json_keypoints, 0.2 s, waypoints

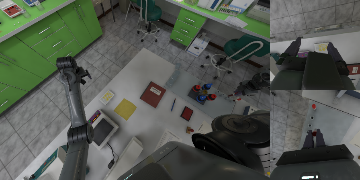R 11 -811 169, -16 -21 -97, -77 63 -1, 14. L 662 146 228, 14 10 -98, 4 -99 -10, 94. Camera 208 -28 814, 31 -18 -93, -50 -86 0
{"right": {"points": [30.3, -786.4, 284.9, 24.3, -821.9, 169.1, -2.2, -800.2, 168.9]}, "left": {"points": [645.9, 133.1, 346.2, 664.7, 88.9, 222.4, 660.3, 202.2, 233.7]}}

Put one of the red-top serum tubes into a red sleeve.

{"right": {"points": [52.6, -744.2, 305.7, 43.3, -777.2, 189.9, 21.4, -759.3, 190.0]}, "left": {"points": [645.8, 133.1, 346.2, 664.6, 88.7, 222.3, 660.2, 202.1, 233.6]}}
